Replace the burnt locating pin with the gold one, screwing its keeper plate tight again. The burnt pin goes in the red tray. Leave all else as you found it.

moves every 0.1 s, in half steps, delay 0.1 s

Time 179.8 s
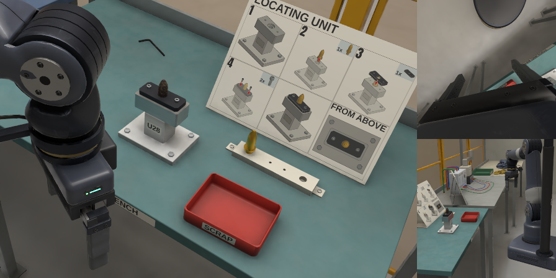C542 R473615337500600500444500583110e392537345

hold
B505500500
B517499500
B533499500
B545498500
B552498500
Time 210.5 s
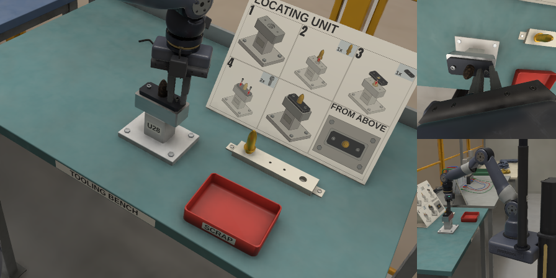C542 R500648444500600500593500464015e442552397

R498498499500568500500
R499500497500524500500
hold
hold
hold
R499498497500450500500
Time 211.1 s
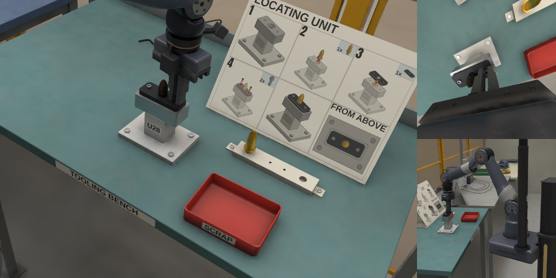C542 R500648444500600500578500437009e442552397

R499498497500400500500
R499498497500382500500
R499498497500382500500
R499498497500382500500
R499498497500382500500
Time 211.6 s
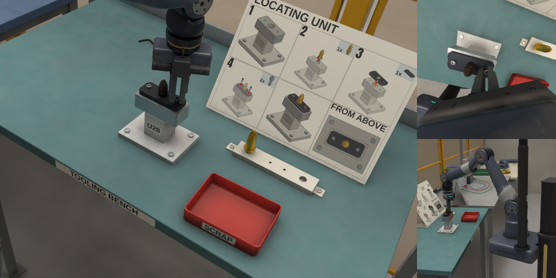C542 R500648444500600500593500536009e442552397

R499498497502382501500
R499498497502380501500
R499498497500382500500
R499498497501382498500
R499498497501382498500
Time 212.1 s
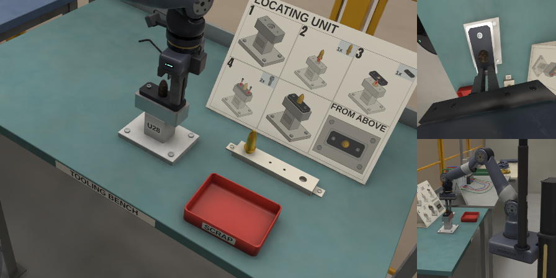C542 R500648444500600500508500600009e442552397

R499498497500382500500
R499498497500382500500
R499498497500382500500
R499498497500382500500
R499498497500380500500
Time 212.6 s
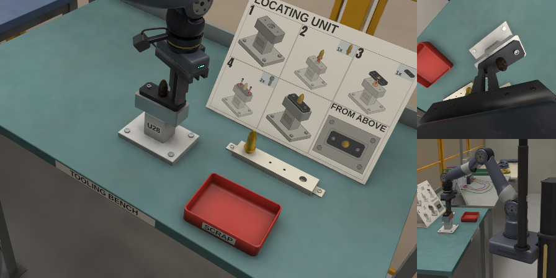C542 R500648444500600500414500551009e442552397

R499498497500380500500
R499498497500382500500
R499498497500380500500
R499498497500380500500
R499498497500382500500
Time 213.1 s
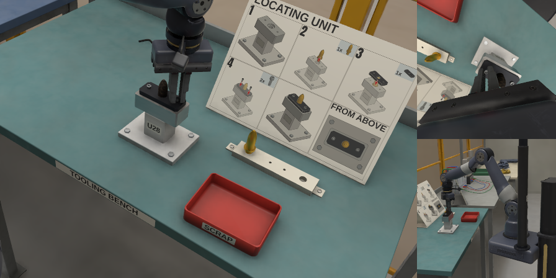C542 R500648444500600500417500444009e442552397

R499498497502382501500
R499498497502382501500
R499498497501382498500
R499498497501382498500
R499498497500390500510
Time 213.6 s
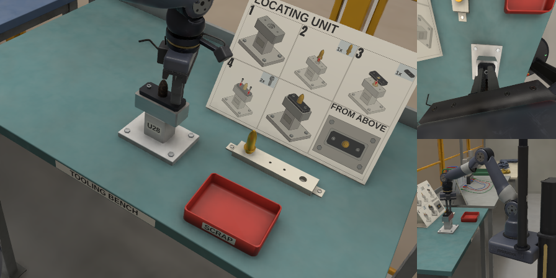C542 R500648444500600500504500400009e442552397

R499498497500432500506
R499498497500476500500
hold
R500500500503508499500
R500500500501550498500
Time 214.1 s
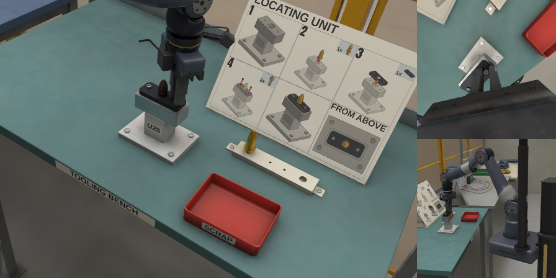C542 R500648444500600500543500410015e442552397

R499498497500594500500
R498498496500614500500
R499498497500618500500
R498498499500620500500
R498500499500620500500
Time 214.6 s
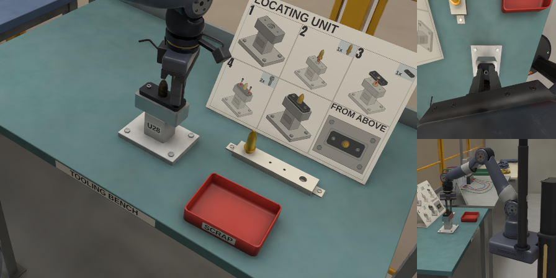C542 R500648444500600500445500417015e442552397

R498500499500618500500
R499498497500620500500
R499498497500618500500
R499498497500618500500
R498500499502618501500
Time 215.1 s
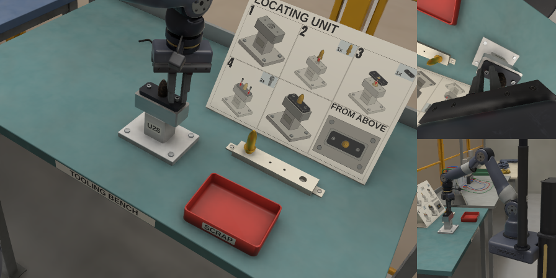C542 R500648444500600500400500503015e442552397

R498500499502618501500
R499498497500618500500
R499498497500618500500
R498498499500620500500
R498500499499618502500
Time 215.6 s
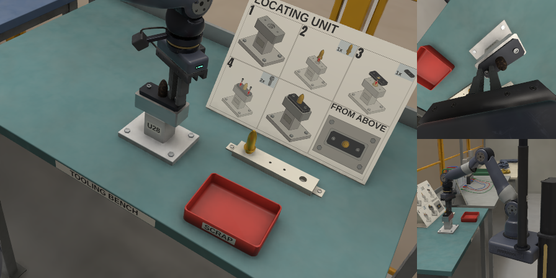C542 R500648444500600500470500595015e442552397

R499500497500618500500
R501498498500620500500
R499498497500618500500
R498500499500620500500
R498498499500618500500
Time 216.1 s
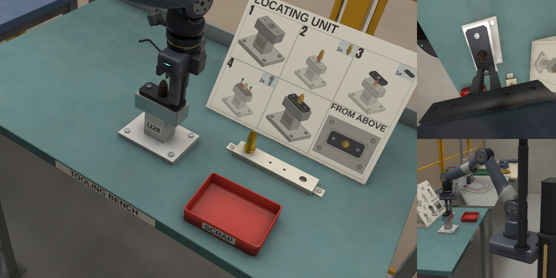C542 R500648444500600500573500568015e442552397

R498498499500618500500
R499500497500618500500
R499500497500618500500
R499498497500618500500
R499498497500610500485
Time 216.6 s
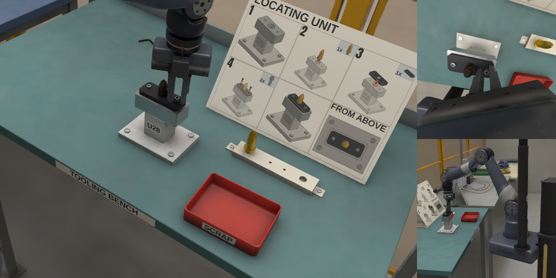C542 R500648444499600500593501464015e442552397

R498498499498568499500
R498498499498524499500
hold
hold
hold
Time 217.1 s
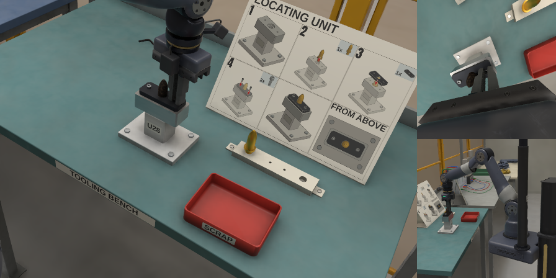C542 R500648444500600500578500437008e442552397

R501498498500454500500
R501498498502410501500
R501498498503394499500
R500498500501392498500
R500498500500392500500
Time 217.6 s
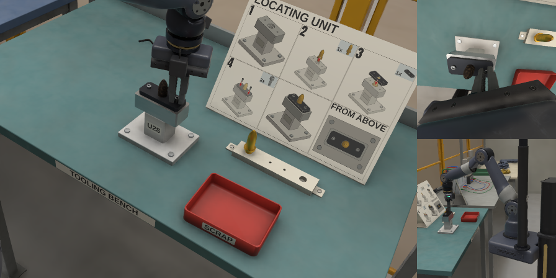C542 R500648444500600500599500516008e442552397

R498498499500392500500
R498498499502392501500
R498496499502392501500
R498496499502392501500
R498496499500392500500
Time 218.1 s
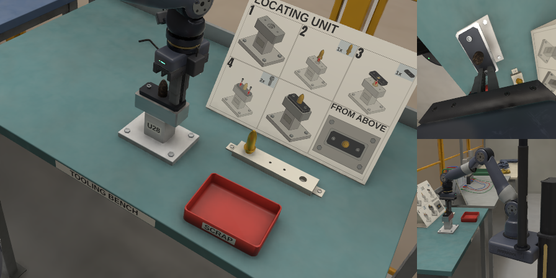C542 R500648444500600500537500593008e442552397

R498496499500392500500
R498496499502394501500
R497496498502394501500
R498496496500392500500
R498496496500392500500
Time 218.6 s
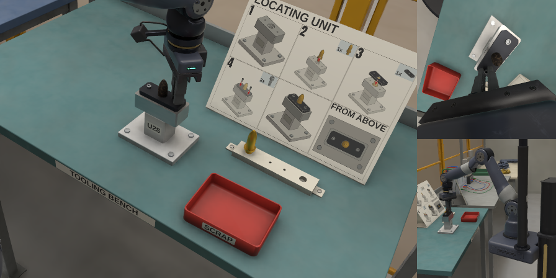C542 R500648444500600500449500586008e442552397

R498494496500392500500
R498494496500392500500
R498494496500394500500
R498494496500394500500
R499496497500400500500
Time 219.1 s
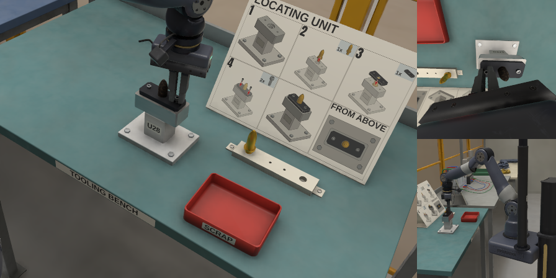C542 R500648444500600500400500493008e442552397

R501498498500438500500
R499498497500476500500
hold
hold
R499500497500502500511
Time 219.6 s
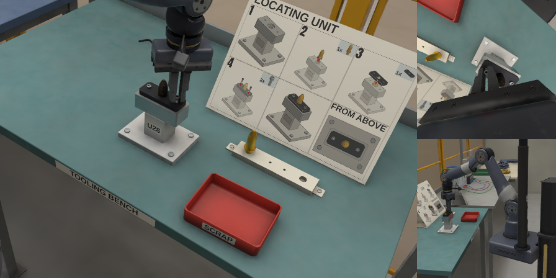C542 R500647444500600500403500474008e442552397

hold
hold
hold
R498496499500506500500
R498490499500542500500
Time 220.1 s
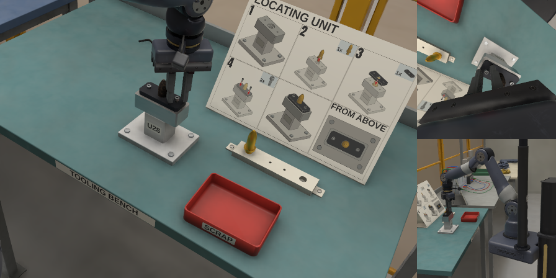C542 R500647444500600499402500480019e442552397

R500484500500582500500
R501474498501602498500
R498466499500606500500
R493462500500604500500
R487468506500602500500
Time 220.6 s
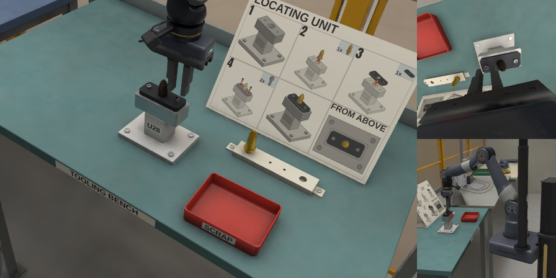C542 R500640444500600500421500561019e440550396

R478474512500604500500
R468484518500604500500
R463492522500602500500
R460496522502604501500
R461500521502606501500
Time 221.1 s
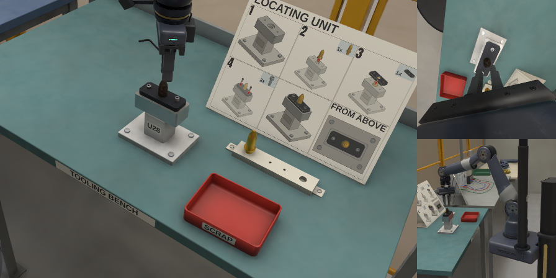C542 R490637450500600500517500599019e435548396

R464504520500606500500
R472512515500604500500
R479520511500604500500
R490526505500604500500
R496530500500604500500
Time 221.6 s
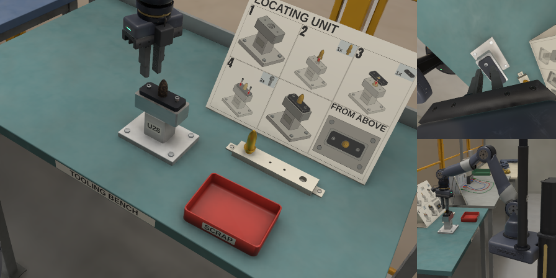C542 R485642454500600500592500540019e433548398

R498532499500604500500
R499530497500604500500
R499522497501604498500
R499514497500596500481
R498506499500560500500
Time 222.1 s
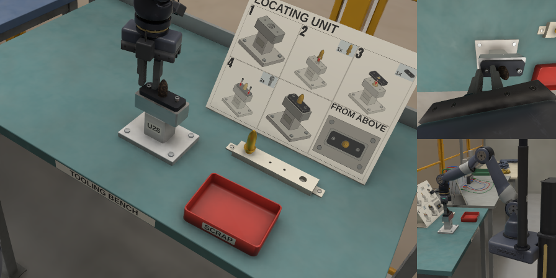C542 R485648453500600500587500451009e435550400

R501502498500520500500
R498500499
hold
hold
R498500499500450500500
R498500499502400501500
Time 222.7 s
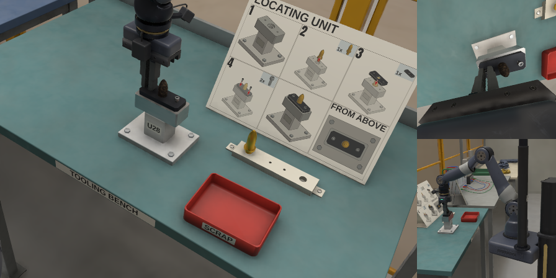C542 R485648453500600500596500472007e435550400

R498500499502384501500
R498500499500382500500
R498500499500380500500
R498500499502382501500
R500500500502382501500
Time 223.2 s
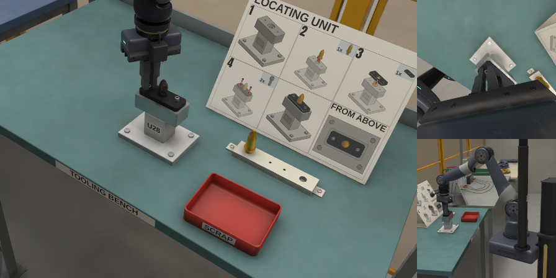C542 R485648453500600500575500566007e435549400

R500500500502380501500
R500500500500382500500
R500500500500384500500
R500500500500382500500
R500498500502382501500
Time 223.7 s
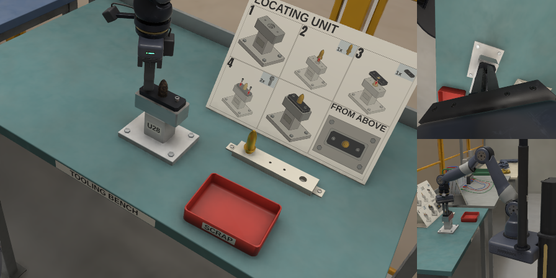C542 R485648453500600500462500593007e435549400

R500498500502382501500
R500498500500380500500
R500498500501382498500
R500498500503382499500
R499498502502380501500
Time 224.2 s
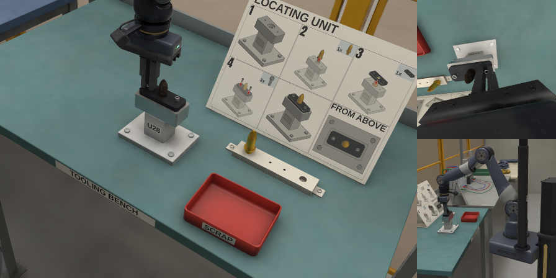C542 R485648453500600500400500505007e435549400

R499498502500382500500
R499498502500382500500
R499498502502382501500
R499498502502382501500
R497498501503382499500
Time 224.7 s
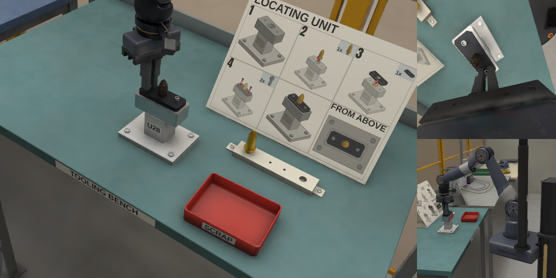C542 R485648453500600499442499419007e435550400

R497498501503380499500
R497498501500380500500
R497498501500382500500
R497498501502390501510
R498498499502432501507
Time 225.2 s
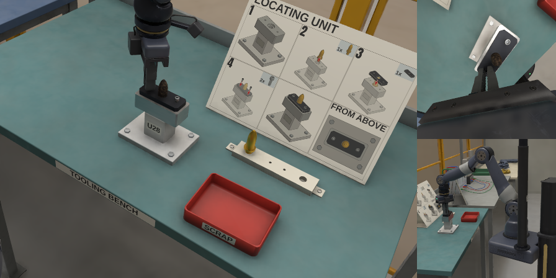C542 R485648454500600500546500411014e435549400

R499498497500474500500
hold
R498500499500508500500
R501500498500550500500
R501498498500596500500
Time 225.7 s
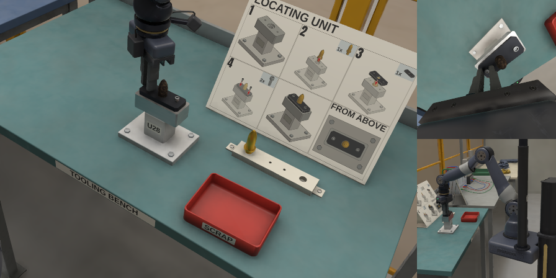C542 R485648454500600500543500410014e435550400

R499498497500616500500
R499498497500618500500
R499500497500618500500
R498500499500618500500
R498498499500618500500
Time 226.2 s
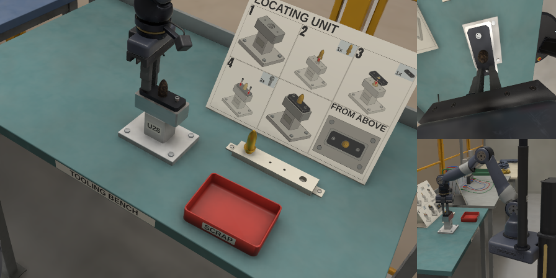C542 R485648454500600500438500422014e435550400

R499498497500618500500
R499498497500618500500
R499500497500620500500
R498500499500620500500
R499498497500618500500
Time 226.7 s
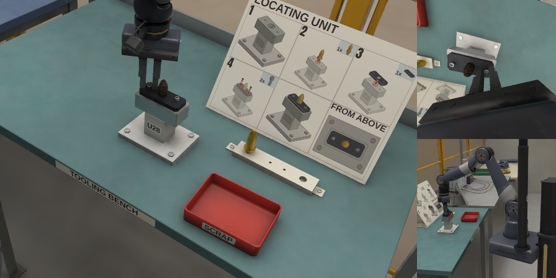C542 R485648454500600500406500533014e435549400

R501498498500620500500
R501498498500618500500
R498500499500616500500
R498500499500618500500
R499500497500620500500
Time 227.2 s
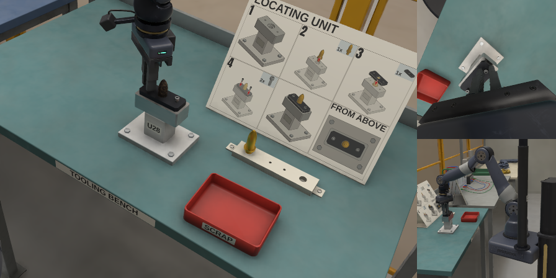C542 R485648454500600500478500598014e435550400

R499498497500620500500
R499498497500620500500
R499498497500620500500
R499500497500618500500
R498500499501618498500
